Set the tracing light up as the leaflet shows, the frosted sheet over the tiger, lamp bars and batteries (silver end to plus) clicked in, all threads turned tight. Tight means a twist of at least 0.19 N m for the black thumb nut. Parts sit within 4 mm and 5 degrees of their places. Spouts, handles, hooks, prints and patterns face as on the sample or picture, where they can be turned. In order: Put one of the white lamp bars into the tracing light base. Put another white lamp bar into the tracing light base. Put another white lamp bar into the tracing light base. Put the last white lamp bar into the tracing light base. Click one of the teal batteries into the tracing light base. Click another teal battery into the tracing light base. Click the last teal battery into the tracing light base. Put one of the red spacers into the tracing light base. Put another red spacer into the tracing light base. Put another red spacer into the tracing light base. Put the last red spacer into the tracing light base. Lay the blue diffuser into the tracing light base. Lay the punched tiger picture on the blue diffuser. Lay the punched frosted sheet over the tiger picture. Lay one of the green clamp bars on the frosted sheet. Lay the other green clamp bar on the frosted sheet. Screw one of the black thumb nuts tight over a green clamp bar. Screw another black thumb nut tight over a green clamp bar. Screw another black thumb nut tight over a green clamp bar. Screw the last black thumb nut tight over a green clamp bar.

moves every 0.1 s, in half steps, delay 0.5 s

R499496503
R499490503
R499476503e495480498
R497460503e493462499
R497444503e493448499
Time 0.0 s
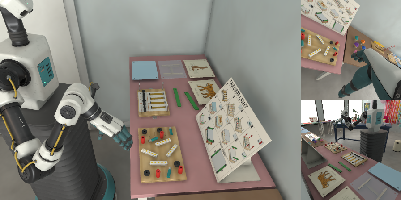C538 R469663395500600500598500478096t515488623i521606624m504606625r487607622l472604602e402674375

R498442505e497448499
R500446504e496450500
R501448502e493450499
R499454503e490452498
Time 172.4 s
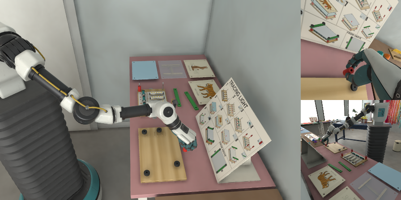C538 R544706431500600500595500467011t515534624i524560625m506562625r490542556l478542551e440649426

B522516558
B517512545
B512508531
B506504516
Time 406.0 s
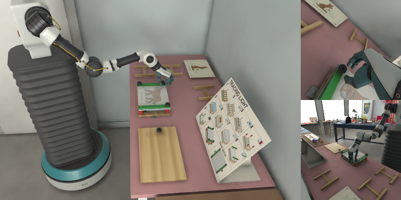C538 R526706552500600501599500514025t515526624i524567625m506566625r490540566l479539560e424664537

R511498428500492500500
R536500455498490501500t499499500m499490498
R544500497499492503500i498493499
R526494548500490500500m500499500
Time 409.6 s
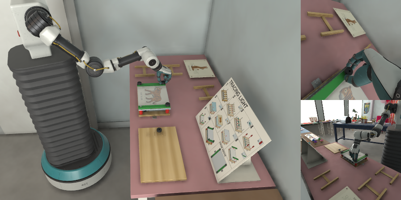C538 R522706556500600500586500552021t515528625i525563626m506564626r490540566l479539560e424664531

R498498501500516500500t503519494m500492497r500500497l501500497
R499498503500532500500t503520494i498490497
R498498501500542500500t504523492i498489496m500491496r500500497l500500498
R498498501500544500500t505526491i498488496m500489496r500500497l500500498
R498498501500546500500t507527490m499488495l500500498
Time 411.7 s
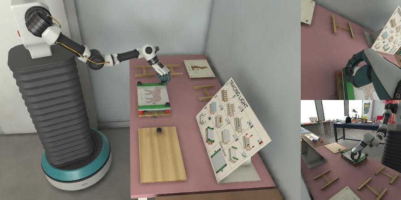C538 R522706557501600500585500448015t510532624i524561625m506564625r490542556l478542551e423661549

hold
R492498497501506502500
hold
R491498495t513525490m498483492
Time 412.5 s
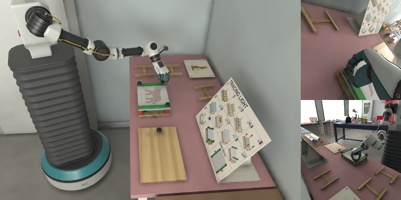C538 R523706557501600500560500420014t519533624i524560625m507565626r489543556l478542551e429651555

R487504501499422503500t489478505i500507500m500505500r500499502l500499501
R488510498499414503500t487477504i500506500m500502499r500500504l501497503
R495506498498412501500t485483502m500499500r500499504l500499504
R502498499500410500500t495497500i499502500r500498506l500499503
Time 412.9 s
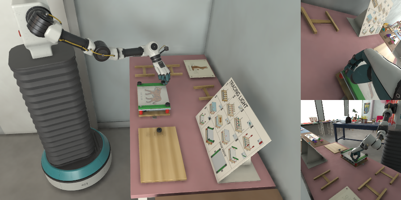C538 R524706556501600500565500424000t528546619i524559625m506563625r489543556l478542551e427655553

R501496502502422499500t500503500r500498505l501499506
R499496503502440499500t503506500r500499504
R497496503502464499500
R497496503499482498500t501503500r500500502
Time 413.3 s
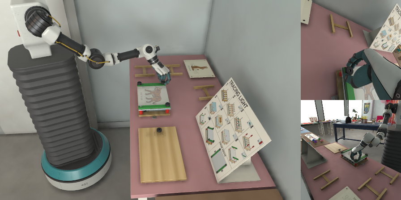C538 R522706556500600500593500465030t517524624i524567625m507569625r490542559l478540553e420665545

hold
hold
hold
Rt500505500i500496500m500494500
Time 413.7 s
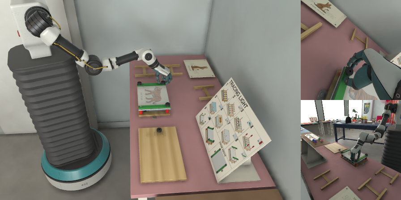C538 R522707556500600500600500508030t514523624i523568625m507568626r490540564l479539558e420667538

hold
Rm500494500
Rt500499500i500496500m499499499
Rt500499500
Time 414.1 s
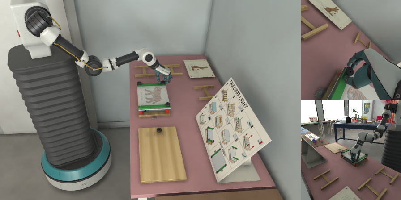C538 R522707556500600500599500516028t515526624i523568625m507568626r490540566l479539559e420667537

Ri500496500
Ri500496500
Rt500502500i501500500
Rt501514496i499496498m500494498r500500499l500501499
Rt502523493i498491497m500490496r500500497l500500497
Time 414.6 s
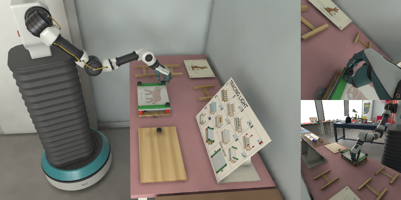C538 R522706556500600500599500516021t515528625i523563625m506565626r490540566l479539559e420667537

R497496499500502500500t502519494i498492497l501500497
R497496499500514500500t502521493i499490497m500490496r500500497l501501497
R497496499500526500500r500500497l501501497
R497496499500534500500t502521493m500489496
R497496499500538500500t503522492i498490496r500500497l500500498
R497496499500538500500t505525491i497489496m499487495r500501497l500500498
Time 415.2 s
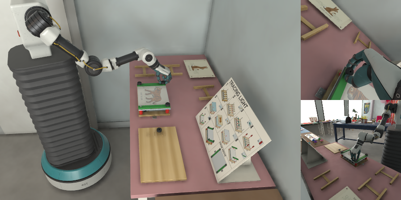C538 R522707556500600500599500516017t515530624i523561625m506564625r490540564l479539558e420667537

R497496497500538500500t507528489i497487495m498485493l500500498
R497496497500536500500t508529488r500501497l500501498
R496496495498536501500t510528488
R496494495498538501500r500501498
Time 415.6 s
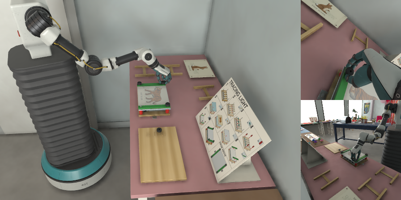C538 R522707556500600500600500499017t513530624i524561625m507564625r490540561l479540554e420666540

R496494495498538501500t513528489m500484493l500501499
R496494495498538501500
R495494493498538501500
R494496492498538501500t509526489m499482492r500501499
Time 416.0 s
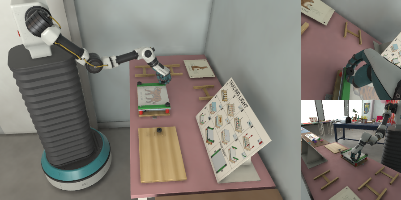C538 R522707557500600501597500478016t510531623i524560624m506564625r490541558l479540552e420665543

R492496492498540501500
R492496492498540501500
R492496490498540501500
R492496490498538501500m499480491
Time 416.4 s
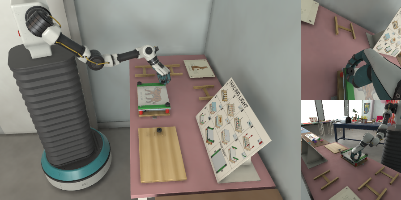C538 R522707557500600501588500453015t514532623i524558624m506566626r490542556l478542551e422662549

R489496489498536501500
R487494490499526503500t499525489i497490496m499481492
R487494488499514503500
Rm498481493
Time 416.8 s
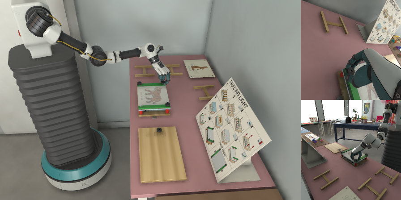C538 R523707557500600501574500433014t513532623i524557624m506566626r490543556l478542551e426657552

hold
Ri498491496
R483496490t496520491i498490496m498481492
Rt495517493i499492497m498483493r500500501l500500501
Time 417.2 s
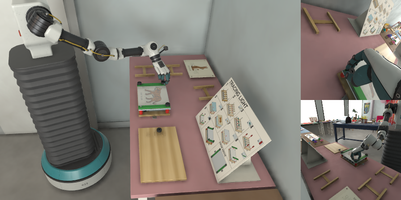C538 R524707557501600501561500421005t522540621i523555623m508566625r490543556l478542551e429652554

Rt494504498i500501499m498491496r500499504l500500503
Rt492488502i501511501m499501498r500498508l501498507
Rt491483503i500514501m499504499r500498505l501498504
Rt489481503i500513502l500499503
Rt487485502i500507501r500500502l500500502
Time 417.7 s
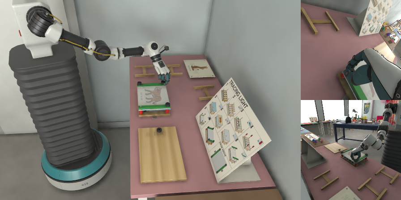C538 R524707557501600501560500420003t523542621i523555624m507565626r490543556l478542551e429652555

Rt495494500i500502500r500500502
Rt500501500i500499500
Rt502503500r500500502l500500501
Rt502503500
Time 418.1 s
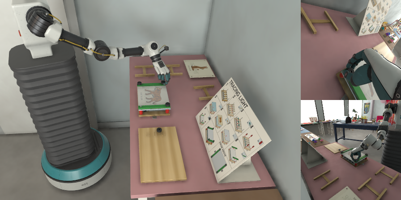C538 R522706556500600500559500419022t521530624i524566625m506568625r490541562l479540556e429652554

hold
Rt501501500r500500501l501499501
hold
Rt501501500i500499500
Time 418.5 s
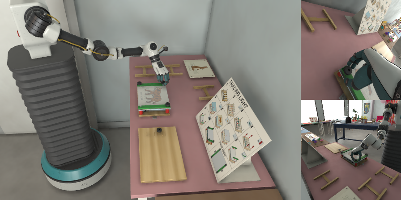C538 R522707556500600500559500419033t513522624i524570625m506569625r490541564l478540558e429651554

R498496501500488500500t500501500m500499500
R499496503500474500500
R498498501500450500500
R498496501500430500500
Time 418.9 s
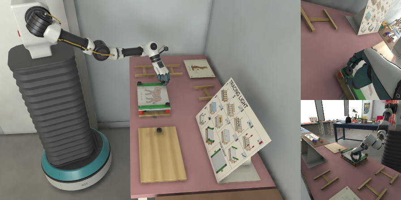C538 R522707556500600500559500419030t514524624i524569626m506569625r490541566l478540559e429652554

R497496499500418500500
R498496501501414497500
R500496500501412497500
R498496501500416500500
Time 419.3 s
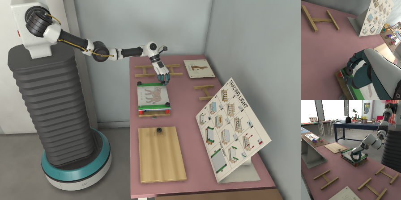C538 R522707556499600500565500424029t515525625i524568626m506569625r490540566l479539559e428654553

R498496501500432500500
R498496501500454500500
R498496501499474498500
hold
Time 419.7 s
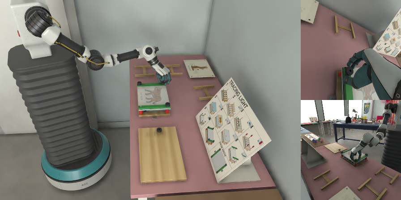C538 R522707556500600500594501466028t515525625i524568626m506568625r490540566l479539559e421664546

hold
hold
Rt500505500i500494500m500496500
hold
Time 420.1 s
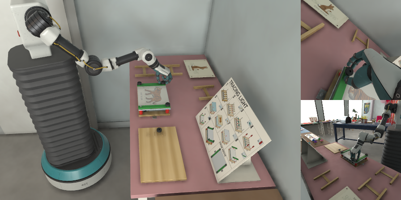C538 R522707556500600500599500511028t515525624i524568626m506568625r490540566l479539559e420667538

Rt500505500i500494500m500496500
Rt500500499i500494500m500496501
Ri500499499m500496500
Rm500495500
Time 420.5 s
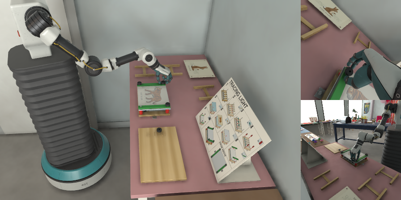C538 R522706556500600500599500516028t515525624i524568626m506568625r490540566l479539559e420667537

Rt501509498i499495498m500498498
Rt502520495i498489497m500494497r500500497l500500498
Rt502525493i498487497m500492496
Rt502523493m500491496l501500497
R496496502500508500500i498487496r500500497l501501497
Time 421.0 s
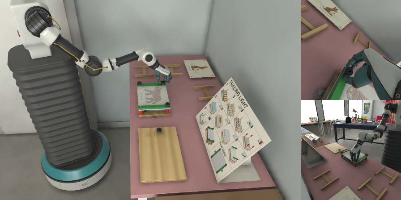C538 R523706556500600500599500516021t515526624i524563626m506563626r490540566l479539559e421667537

R496496502500520500500
R496496502500530500500r500500497l500500498
R496496502500536500500m499490496r500500497l500500498
R496496500500536500500
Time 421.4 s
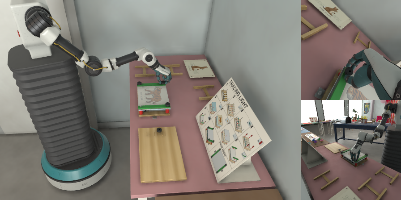C538 R522707556500600500599500516018t515529624i524562626m506562625r490540564l479539558e420667537

R496496500500536500500t505522493i497488496r500501497l500501498
R496496500500536500500
R496496500500536500500t507524491i496486495m500487494l500501498
R496496500498536501500t509527489i496485494m499485493r499501498
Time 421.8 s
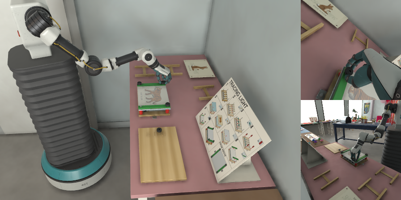C538 R522707556500600500600500502018t514529624i525561626m507563625r490540561l479540555e420667540

R494496500498536501500t510528489i496484494m499484493l500501499
R493494499498538501500t512528489r499501499
R495496498500538500500t513528489m500484492r500502499
R494496496500538500500t515527489m500483492
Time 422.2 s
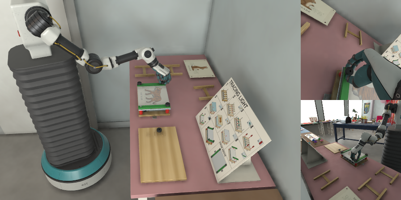C538 R522707556500600501597500477016t511531624i525561626m506563625r491541558l479540552e420665544

R492496497500538500500
R492496497499538503500t517528489m499482491
R492496497499538503500
R491496495499540503500t519527489m498480491
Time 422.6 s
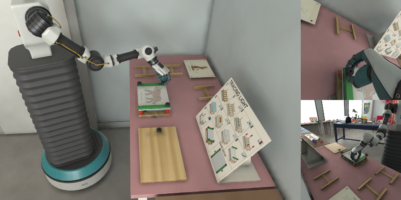C538 R522707557500600500589500455014t508532623i525559625m506564626r490542556l478541551e422663548

R491496495498540501500t521528488m497479490
R491496493499534503500
Rt512527488m497477489
Rt494517492i497489495m499481492
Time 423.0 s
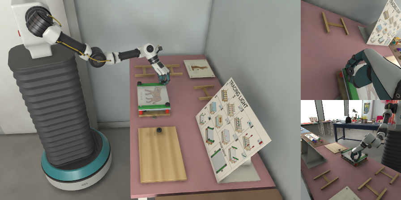C538 R523707557501600501576500435014t506533623i525558625m508565626r490543556l478542551e425658552

Rt492513495i497488495m499483493
hold
Rt494509496i498487495
Rt493501500i499493497m498490495r500499502l500500501
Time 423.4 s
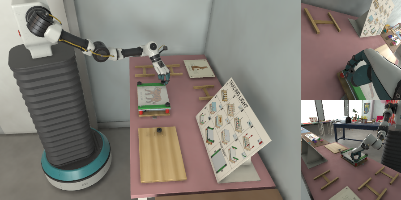C538 R524707557501600501560500420000t527546619i524554624m507564625r490543556l478542551e429652554

Rt491485505i500505500m499500499r500498505l500499503
Rt489475507i501513501m500507500r500496507l501498507
Rt488471507i501514501m500508500r500498508l501498506
Rt486467507i500511501m500507500
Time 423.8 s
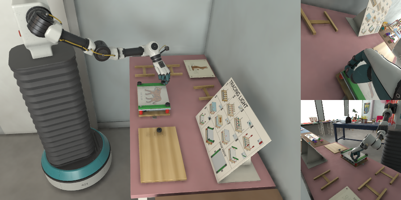C538 R524706556501600501559500420000t528551618i523555624m507562625r490543556l478542551e429652554

Rt483465506i499504500m500503500l500500502
Rt481462506i499500500l500500502
Rt479467502m500499500r500500501
Rt494499500
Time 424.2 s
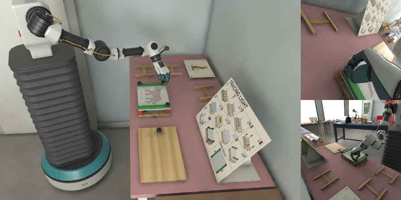C538 R523705556501600500559499419002t529547618i524563625m506565625r490540561l479540556e429652554

R500496500t503513500
Rt506516500
Rt505510500
hold
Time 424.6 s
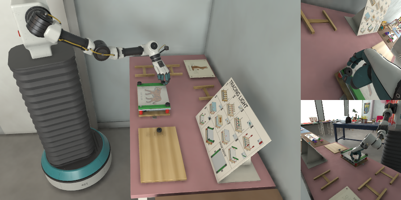C538 R521707556500600500559500419042t514513625i524570626m506570625r490540566l479539559e429652554

hold
hold
R496496502500488500500t500503500i500498500m500499500
R498496501500474500500t501509498i500495499m500496499r500500498l500500498
